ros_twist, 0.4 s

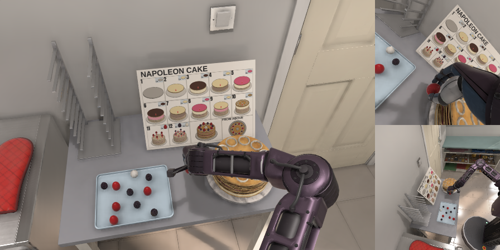R 546 -73 928, 0 0 -100, 98 20 0, 21, tips 12 22 105, 20 56 106, 5 56 105, -8 34 52, -18 33 46. Base. Camera 43 -89 1721, 65 3 -76, 3 -100 -1

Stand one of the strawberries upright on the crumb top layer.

twist: {linear: {x: 0.099, y: -0.199, z: 0.044}, angular: {x: 0.00, y: 0.00, z: 0.00}}
gripper: {position: 0.006}
thumb: {thumb_x: 0.003, thumb_y: -0.001, thumb_z: 0.001}
index: {index_x: 0.000, index_y: 0.000, index_z: 0.000}
middle: {middle_x: 0.000, middle_y: 0.000, middle_z: 0.000}
ring: {ring_x: 0.000, ring_y: 0.000, ring_z: 0.000}
little: {little_x: 0.000, little_y: 0.000, little_z: 0.000}
cmd_vel: {linear: {x: 0.000, y: 0.000}, angular: {z: 0.000}}
